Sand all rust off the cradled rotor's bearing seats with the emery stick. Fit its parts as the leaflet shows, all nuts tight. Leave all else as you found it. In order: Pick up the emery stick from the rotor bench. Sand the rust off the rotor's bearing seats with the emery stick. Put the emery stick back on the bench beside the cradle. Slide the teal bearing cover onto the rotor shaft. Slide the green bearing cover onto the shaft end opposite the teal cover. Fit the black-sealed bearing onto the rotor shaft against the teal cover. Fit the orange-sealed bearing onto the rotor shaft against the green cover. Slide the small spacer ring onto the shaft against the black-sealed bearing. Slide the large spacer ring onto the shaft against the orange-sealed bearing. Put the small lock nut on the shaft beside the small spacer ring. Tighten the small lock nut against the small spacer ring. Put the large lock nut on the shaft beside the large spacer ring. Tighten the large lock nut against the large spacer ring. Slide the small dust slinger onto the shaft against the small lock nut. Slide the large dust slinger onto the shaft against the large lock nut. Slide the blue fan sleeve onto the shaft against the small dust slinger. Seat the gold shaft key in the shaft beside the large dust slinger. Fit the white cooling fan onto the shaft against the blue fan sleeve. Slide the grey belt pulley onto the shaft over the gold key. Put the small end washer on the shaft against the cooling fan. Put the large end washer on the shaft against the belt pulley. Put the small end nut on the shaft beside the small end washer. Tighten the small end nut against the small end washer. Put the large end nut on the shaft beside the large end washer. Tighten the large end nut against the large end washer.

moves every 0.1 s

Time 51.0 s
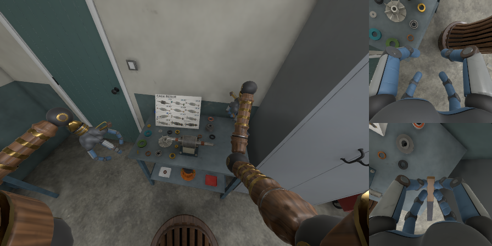C546 R594664422507597522593501464024t500477676i521503676m503521676r478498676e569651321 L400656344542591501581463454079t500549679i550500679m500450679r451500679e336609246 E500546

R500501500501496499500t501511494e524502494
R497501501502495499500t501511494e523501494
R494500502502494499500t501511494e522500495
R492499504502494499500t501511494e521498498
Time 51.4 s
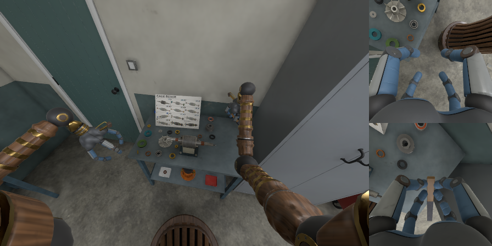C546 R593664423509597524596499471024t500477676i521503676m503521676r478498676e579652318 L400656344542591501581463454079t500549679i550500679m500450679r451500679e335609246 E500546

R490498505502494500500t501511494e520495500
R487497506501494500500t501511494e519493501
R485497506501494499500t501511494e519492502
R484499504502494499500t501511494e519493501
